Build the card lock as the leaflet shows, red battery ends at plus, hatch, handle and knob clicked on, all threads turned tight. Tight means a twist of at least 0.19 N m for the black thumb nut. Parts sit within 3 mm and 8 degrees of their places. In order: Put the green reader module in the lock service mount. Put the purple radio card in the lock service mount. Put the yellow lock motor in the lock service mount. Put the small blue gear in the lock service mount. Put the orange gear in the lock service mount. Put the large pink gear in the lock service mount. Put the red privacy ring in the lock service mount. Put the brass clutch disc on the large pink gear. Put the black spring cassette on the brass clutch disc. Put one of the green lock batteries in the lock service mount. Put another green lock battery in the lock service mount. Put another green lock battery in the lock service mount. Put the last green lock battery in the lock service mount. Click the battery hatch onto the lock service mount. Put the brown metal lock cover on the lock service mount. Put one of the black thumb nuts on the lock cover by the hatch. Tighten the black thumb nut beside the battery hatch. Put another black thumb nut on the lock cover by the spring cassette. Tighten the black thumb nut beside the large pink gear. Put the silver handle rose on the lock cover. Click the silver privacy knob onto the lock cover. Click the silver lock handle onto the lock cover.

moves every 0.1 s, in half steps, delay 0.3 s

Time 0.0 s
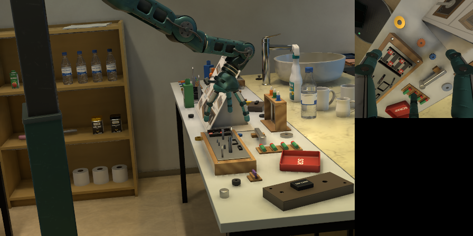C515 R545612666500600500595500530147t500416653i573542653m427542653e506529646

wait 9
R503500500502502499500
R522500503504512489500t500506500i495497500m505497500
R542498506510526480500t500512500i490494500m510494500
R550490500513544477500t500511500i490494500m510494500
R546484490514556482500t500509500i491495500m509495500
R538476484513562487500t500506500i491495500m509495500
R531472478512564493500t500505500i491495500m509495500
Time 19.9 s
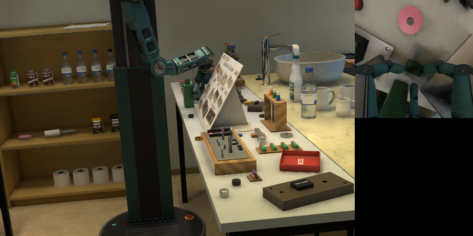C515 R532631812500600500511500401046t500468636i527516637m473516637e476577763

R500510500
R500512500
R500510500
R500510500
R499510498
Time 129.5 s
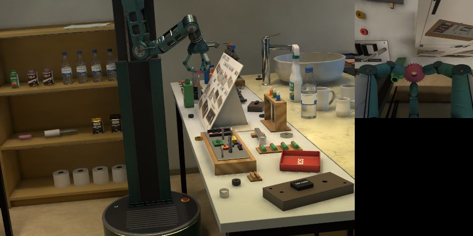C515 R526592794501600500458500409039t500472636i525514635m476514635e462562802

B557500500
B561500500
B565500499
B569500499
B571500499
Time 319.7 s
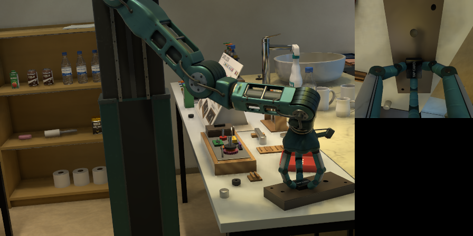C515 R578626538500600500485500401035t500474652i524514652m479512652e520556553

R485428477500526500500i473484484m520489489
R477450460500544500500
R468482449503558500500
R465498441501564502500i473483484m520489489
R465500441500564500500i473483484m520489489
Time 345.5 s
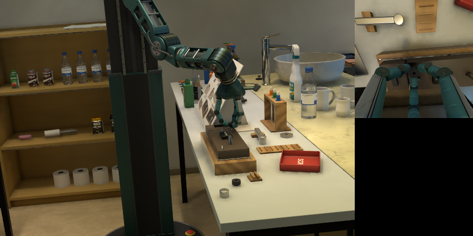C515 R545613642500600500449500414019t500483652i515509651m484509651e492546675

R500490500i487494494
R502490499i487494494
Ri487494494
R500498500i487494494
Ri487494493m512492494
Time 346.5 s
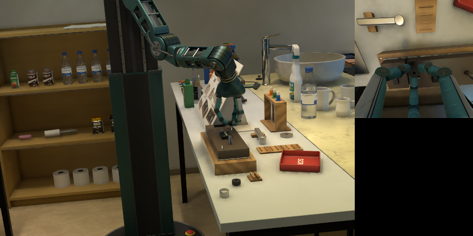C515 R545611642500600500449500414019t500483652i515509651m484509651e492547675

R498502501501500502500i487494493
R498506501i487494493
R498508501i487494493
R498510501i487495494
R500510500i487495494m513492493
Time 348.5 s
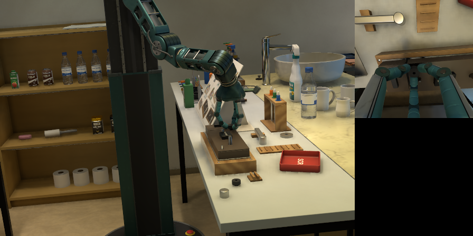C515 R545615643500600500449500414019t500482652i515509652m484509652e492546675

R499500498498562501500i479490488m522487487
R499502498498594501500i479490488
R497500500498612501500i479491488
R497500500499618498500i479491488m522487486
R498502501499618498500i479491488
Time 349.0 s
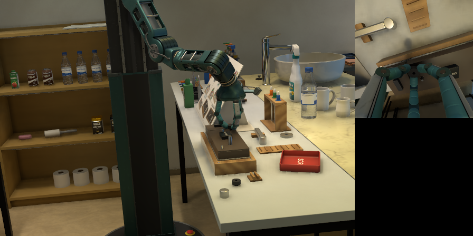C515 R545615643499600500425499433018t500483652i515508651m484509652e489549678

R498500501497616500500t500514493i482492490m519488489
R498500501498594501500t500506497i492496496m508495496
R500500503499562498500t500499500i501500500m500500501
R501498502500520500500t500499500m499500500
R500496500500482500500t500498500i501501500m499501500
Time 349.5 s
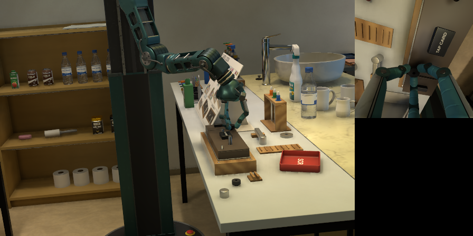C515 R545615642499600501404499528018t500483652i515509651m484509652e480557691

R500496500500442500500t500498499i501501499m498501499
R498496501500408500500t500497499i502501499m497502499
R500498500500388500500t500497500
R500498497502384499500i502501500
R502500496502384499500
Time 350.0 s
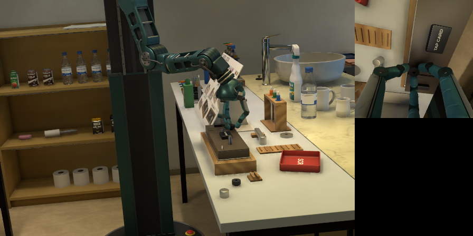C515 R545614643499600501402499520024t500479651i517510651m482511652e480557692

R502500496502384499500i501501501m500500501
R502500499502384499500t500499501i501501501m500500501
R500498500502384499500t500500501
R501498502500384500500t500504501i497498501m504498501
R501498502500386500500t500505500m504498500
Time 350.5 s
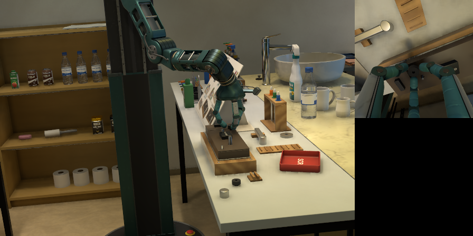C515 R545614642499600500432499427030t500477652i520512652m479512652e488550679

R501502502503408500500t500505500i496498500m505497500
R500504500503438500500t500505500i495497500m505497500
R500506500500480500500t500504498i495497497m505497497
R500504500498518501500t500511494i487492492m514492492
R499504498498560501500t500517491i480489487m522488486
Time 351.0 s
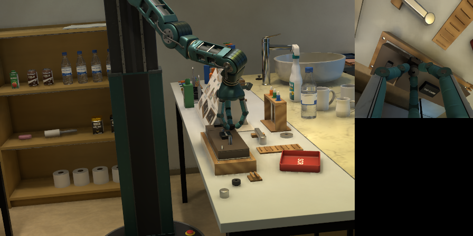C515 R545614643499600501517501401022t500481653i517510653m483510653e502536669

R499502498500594500500t500517491i479488487m522487486
R499500498499612498500i480489488
R497500500499618498500
R497500500500618500500m522487486
R498500501500618500500
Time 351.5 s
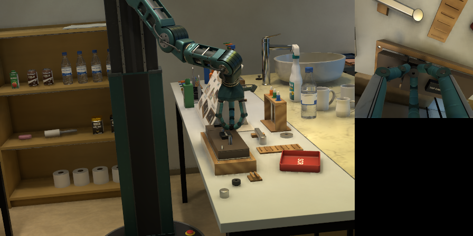C515 R545615643499600500477500403018t500483652i515508651m484509652e499539670

R498500501497616500500
R498500501497618500500
R498500501499618498500
R500500503499616498500t500514493i483491490m519488488
R500500503497594500500t500506498i493496497m508495496
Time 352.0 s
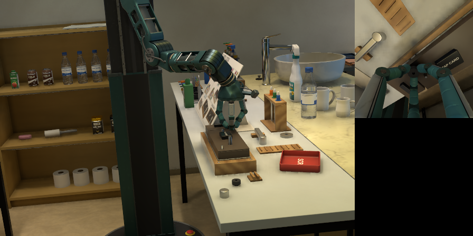C515 R545615642498600500405498469018t500483651i515508651m484509652e485553683

R501498502497564500500t500499500i501500500m499500500
R501496502499522498500t500499500
R501494502499482498500t500498500i501501500m499501500
R500496500500440500500t500498499i501500499m499501499
R500498500500408500500t500497499i502501499m497502499
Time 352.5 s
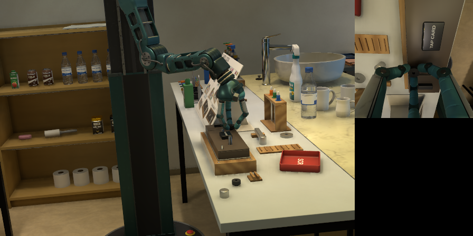C515 R545615642499600501411499545021t500481652i516509652m482510652e480558693

R500500500500390500500t500497499m497502500
R502498499502384499500t500498500
R500498497502382499500t500499501i502501501
R500498497502384499500t500499501
R502500499502384499500i502501501
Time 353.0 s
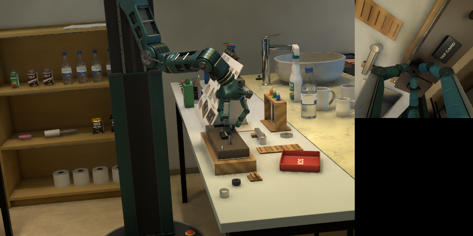C515 R545614643499600500402499480028t500477651i519511651m480512652e481556688

R502500499503384500500t500500501i500500501m500500501
R500500500501384502500t500504500i497498500m503498500
R500498500500388500500i496498500m504498500
R501500502502408499500t500505500i495497500m504497500
R501504502503436500500t500499500i496498500m504498500
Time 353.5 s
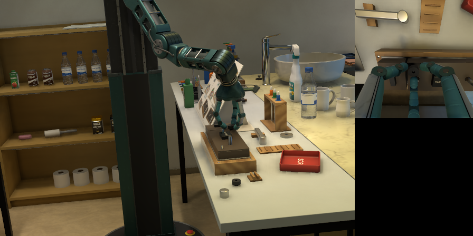C515 R545614643499600500467500406031t500476653i520512653m479512652e493545674

R500506500501466502500t500499500i496498500m504498500
Rt500506498i494496497m506496497
R498502501t500513495i485492492m514492492
Rt500519491i478487485m521488486
R498500501500500500500i478487485m521488486
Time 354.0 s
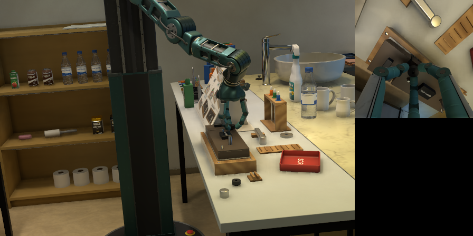C515 R545615642499600501526501404022t500479652i516509653m484509653e506531667

hold
R498498501500514500500i479488486
R498498501500532500500t500518491
R498500501499562498500
R498500501497592500500
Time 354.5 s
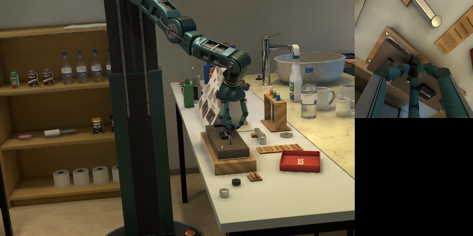C515 R545615642499600501526501403018t500481652i514508652m485509651e506531667

R498498501498612501500
R500500503500618500500
R501500502499618498500
R501498502499618498500
R501498502499616498500
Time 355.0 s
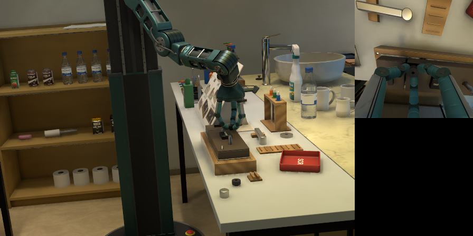C515 R545615642498600500457500410018t500481652i514508652m485509651e495543672

R501500502497616500500
R501498502497616500500
R503498500497614500500t500516493i482490490m518490490
R503498500497594500500t500507497i492496496m508496496
R503498500497564500500t500499500i501500500m499500500
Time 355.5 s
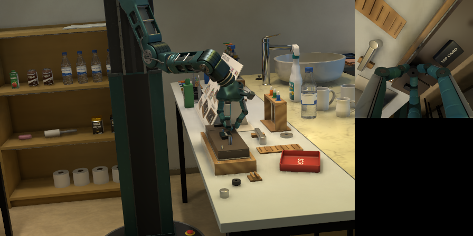C515 R545615643498600501401499489018t500481652i514508652m485509651e483555686

R504496499499522498500t500499500
R504494499499484498500t500498500i501500500m499501500
R502494499500440500500t500498499i501500499m499501499
R502496499500406500500t500496500i502501499m497502500
R500498497500388500500t500498500
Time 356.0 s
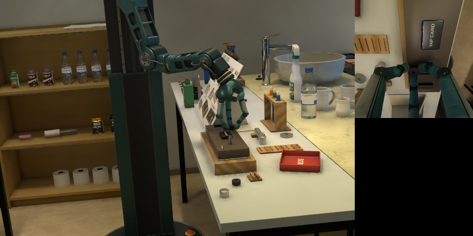C515 R545615643499600501410499543023t500480652i517510653m483510652e479558693

R500500497500384500500m498501500
R502500499502384499500t500499500i502501500m499501500
R502500499502384499500m498501500
R502498499502384499500i502501501
R500498500502384499500t500501501i500500501m500500501
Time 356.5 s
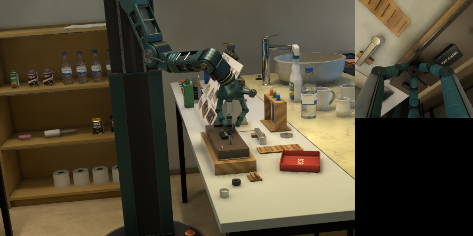C515 R545614643499600500409499460028t500477652i519511652m481511652e483554685

R500500500503384500500t500506501i497498501m504498501
R500500500501386502500t500504500i496498500
R501500502501408502500t500506500i495497500m505497500
R501504502500440500500t500501500i495497500m505497500
R500504500500480500500t500506497i493496496m508496496
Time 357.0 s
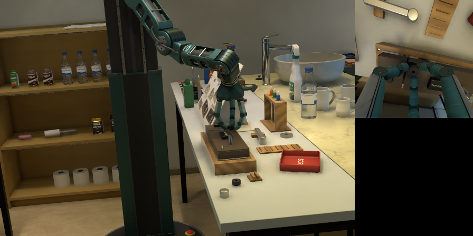C515 R545614643499600500487500401027t500479653i519511653m481511653e496542672

R500504500500518500500t500511495i488493493m514492492
R500504500500560500500t500514493i486492491m517490489
R500502500500594500500m516491491
R500500500499612498500t500515493i485491491m517490490
R500500500499618498500t500516492i483490490m519489488
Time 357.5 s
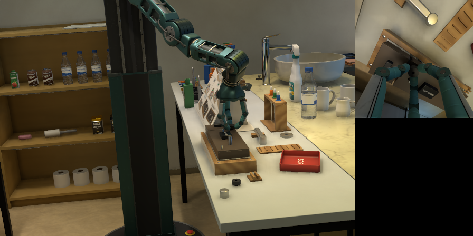C515 R545615643499600500512500401019t500481652i515509652m484509652e504534668

R500500500499616498500t500518491i481489488m521487486
R500500500500616500500
R501500502498616501500
R501500502498616501500
R501500502497616500500
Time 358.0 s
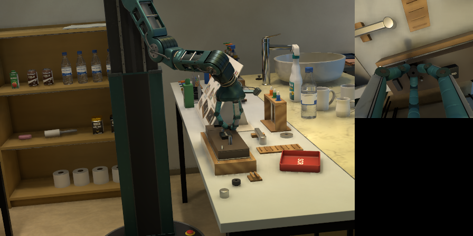C515 R545615642499600500425499434018t500482652i514508651m484509652e489549678

R501500502497614500500t500515492i484491490m518489489
R503500500499592498500t500506497i493496496m508495496
R503498500499562498500t500499500i501500500m499500500
R503496500500520500500
R503494500498482501500t500498500i501500500m499501500
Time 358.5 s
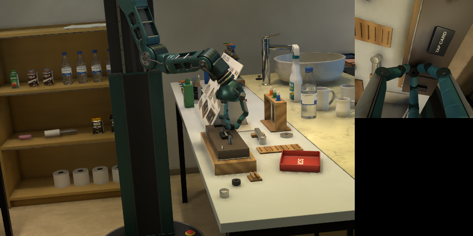C515 R545615643499600501404499529018t500482652i515508651m484509652e480557691

R502496499498440501500t500498500i501500500m499501500
R500498500501408502500t500496500i502501499m497502499
R499500498503390500500
R499500498502384499500m498501500
R502500499502382499500i502501500
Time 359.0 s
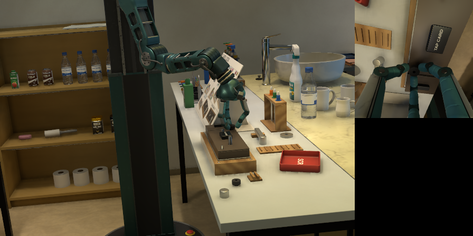C515 R545614643499600500402499519025t500479652i518510652m482511652e480557692

R502500499502384499500t500499500i502501501m499501501
R502498499502384499500i502501501
R500500500502384499500t500501500i501500501m501499500
R500498500501384502500t500504500i497498500m504497500
R500500500501388502500i496498500
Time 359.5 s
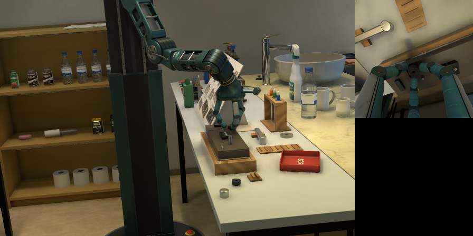C515 R545614643499600500432500427031t500476652i520512652m479512652e488550679

R501500502503408500500t500504500i496498500m504498500
R501504502503436500500t500499500i496498500m504497500
R500504500500466500500t500499500i496498500m501500500
Rt500502499i497498499m504498498
Rt500511496i489494494m513493493
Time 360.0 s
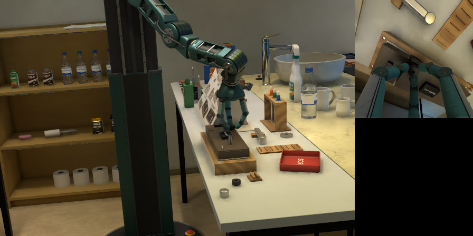C515 R545614643499600501517501401023t500480652i517510652m482510653e503535668

Rt500517493i482489489m520488488
R498500501500502500500t500512495i485492491m516491491
R500500500500514500500
R500500500500530500500
R500500500500562500500i486492492
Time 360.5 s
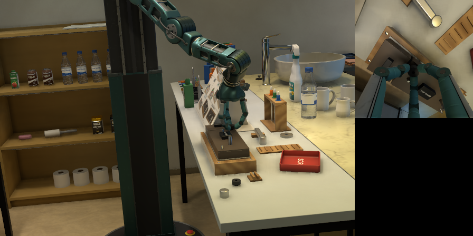C515 R545615643499600500526501404019t500481652i515509652m484509652e506532667

R500500500497594500500
R500500500497612500500t500512494i485492491m517491490
R500500500499616498500
R501500502500616500500t500514493i483491490m519490489
R501500502500616500500t500516492i481490488m521488487
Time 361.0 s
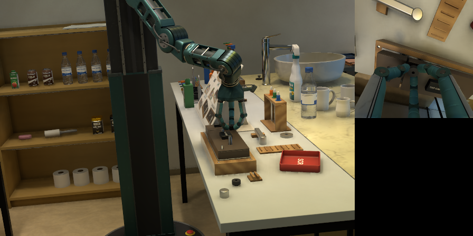C515 R545615642499600500476499403019t500481652i515508651m484509652e499540670

R501500502499616498500t500517492i480489488m522488487
R501500502497616500500
R501500502498616501500
R503500500498614501500t500514493i483491490m519490489
R503500500497592500500t500506497i492496496m508496496
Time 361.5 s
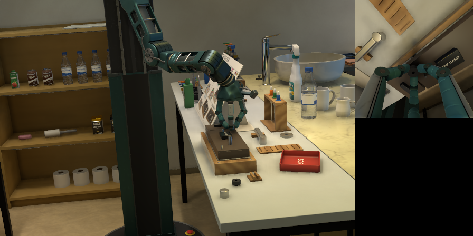C515 R545615643499600501405500470018t500482651i514508651m485509652e484553683

R503500500497562500500t500499500i499500500m499500500
R502496499498520501500i501500500
R502494499498482501500t500498500i501500500m499501500
R502496499501440502500t500498500i501501499m499501500
R499498498501408502500t500497500i501501499m498501499
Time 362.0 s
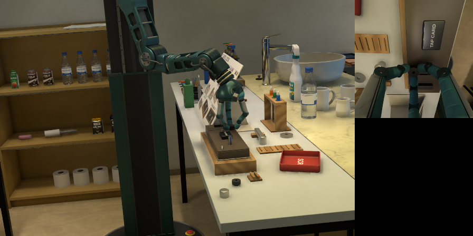C515 R545615643500600501411500545021t500480652i516509652m483510652e479558693

R499500498500390500500t500499500
R499500498502384499500
R502500499502382499500t500499500i502501500m498501500
R502500499502384499500t500498501i503502501m498501501
R502500499502384499500m498501501
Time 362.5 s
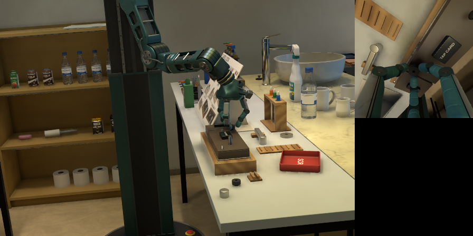C515 R545614643499600500402499480027t500478652i518511651m481511652e482556688

R502498499503384500500t500500501i500500501m500500501
R502498499501384502500t500505500i496498500m504498500
R500500500500386500500
R500502503502408499500t500505500i496497500m505497500
R500504503503438500500t500500499i496498500m504498500
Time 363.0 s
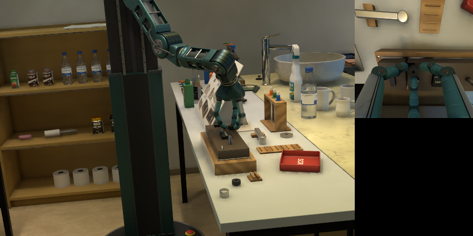C515 R545614643499600500467500406030t500476653i520512653m479512653e493545674

R500504500501480502500t500502499i499499499m502499499
R502502499500518500500t500509496i490494495m511494494
R499502498497560500500t500516493i482490489m519489489
R499502498497594500500t500519491i479488487m522487486
R500500500498612501500t500518491
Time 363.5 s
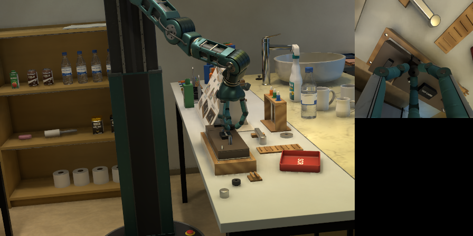C515 R545615643499600501521501402022t500480652i516509652m483510653e505532667

R502500499500618500500
R500500497499618498500i479488487m521488487
R499500498499616498500
R499500498497616500500
R500500500497616500500
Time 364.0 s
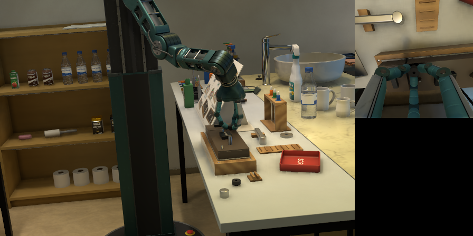C515 R545615643498600500439499420018t500482652i515509651m484509652e492546675

R500500500497616500500
R500500500499614498500t500515493i482490490m518490490
R500500500499592498500t500506497i492496496m508496496
R500500500500562500500t500499500i501500500m499500500
R500498500500520500500t500499500
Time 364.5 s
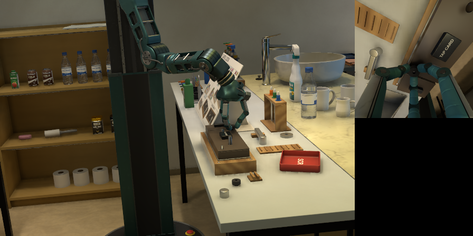C515 R545615643499600500401499510018t500482652i515509652m484509652e481556689

R500494500500482500500t500499500i501501500m499501500
R500496500500440500500t500498500i501501500m499501500
R500498500501408502500t500496500i503502500m497502500
R499500498503388500500t500497500i503502499m498501499
R502498499502384499500i502501500m498501500
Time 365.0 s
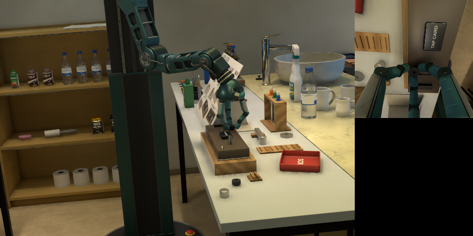C515 R545614643499600500406499535024t500480652i517510652m482510652e479558693

R502498499502384499500t500499500i502501500
R502500499502384499500t500499500
R502500499502384499500t500499500m499501500
R500500500502384499500t500501500i500500501m501499500
R500498500503384500500t500504500i495497500m504498500
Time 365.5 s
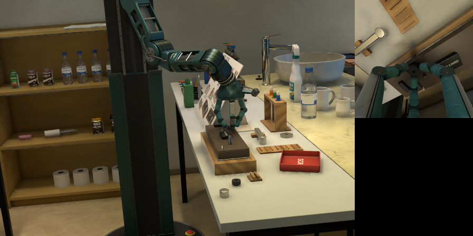C515 R545614643499600500418499442030t500476652i521512652m480512652e485552682

R500498500501386502500i496498500
R501500502500408500500t500504500i496497500m504498500
R501506502502436499500t500499500i496498500m504498500
R500506500501466502500i496498500m501499500
Rt500505498i494497497m506496497
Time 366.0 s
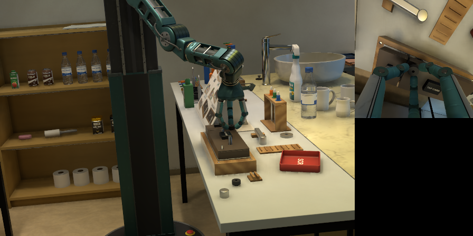C515 R545614643499600500505500400024t500479652i518510652m482510652e500538670

R500500500500498500500t500512496i488493493m513492493
Rt500512495i487492492m514492492
Rt500512495i485492491m516491491
R500500500500502500500
R500500500500514500500
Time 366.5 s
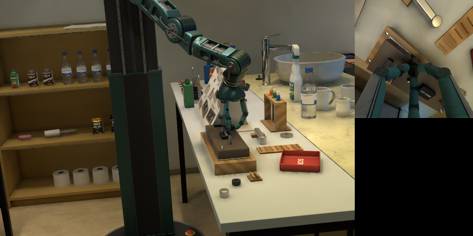C515 R545615643499600501527501404020t500481652i515509652m484509652e506531667

R500500500500532500500i486492492
R500500500499562498500
R499500498497592500500
R499500498498610501500t500512494i485492491m517491490
R500500500500616500500t500514493i483491490m519490489
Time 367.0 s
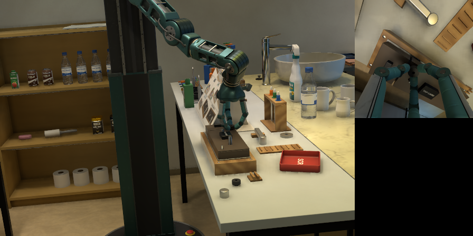C515 R545615643499600501512501401019t500481652i515508652m484509652e504533667

R500500500499618498500t500516492i481490488m521489487
R500500500499616498500t500516492i480489487m522488486
R498500501497616500500i480489487m522488486
R498500501498616501500i480490488m522488486
R498498501498616501500
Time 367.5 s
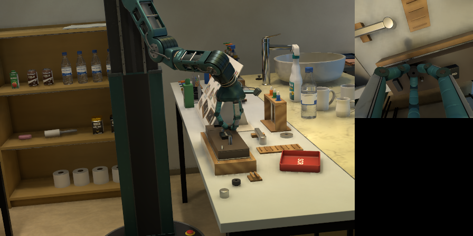C515 R545615643499600500424499434019t500482651i514508651m484509652e489549678

R501498502500614500500t500514493i483491490m519490489
R501498502499592498500t500506497i492496496m508496496
R501498502497562500500t500499500i500500499m499500500
R501496502498520501500t500499500i501500500
R503494500498482501500t500498500i501501500m499501500
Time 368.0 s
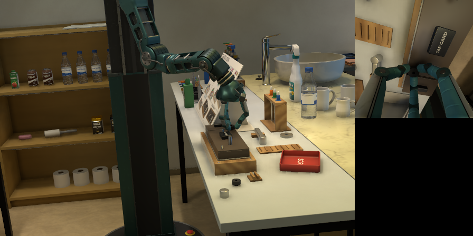C515 R545615643499600501404499529019t500482651i515509651m484509652e480557691

R500494500500440500500t500498500i501500500m498501500
R497498500501408502500t500497500i501501499m498501500
R499500498503390500500t500499500
R500500497502384499500
R502500499502384499500
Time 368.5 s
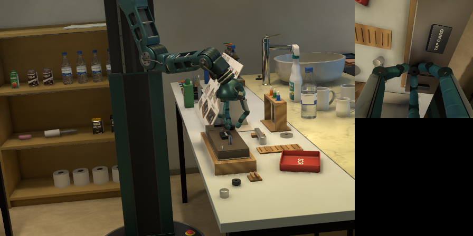C515 R545614643499600500402499519025t500478652i518510652m482511652e480557692

R502500499502384499500t500499500i502501501m499501500
R502500499502384499500m498501500
R502498499502384499500t500500501i501500501m501499500
R500498500500384500500t500503501i497498501m504498500
R500498500500386500500
